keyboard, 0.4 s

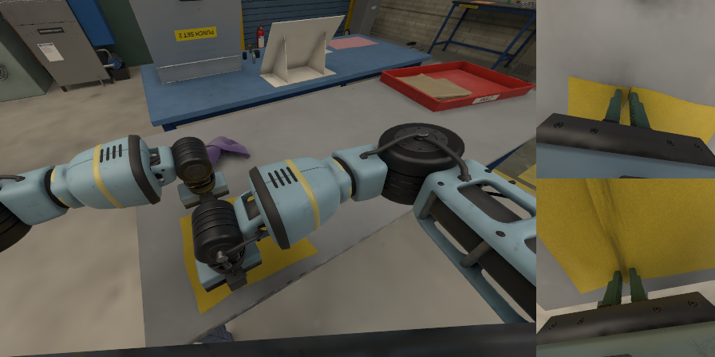R -69 473 119, 4 100 -7, 89 0 46, 14. L -164 472 310, -4 99 10, 90 0 43, 15. Base. Head -3 48. Camera 487, 0 74 67, 100 0 0

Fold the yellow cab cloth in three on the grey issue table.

R> d1 w1 x6 L> d1 x5
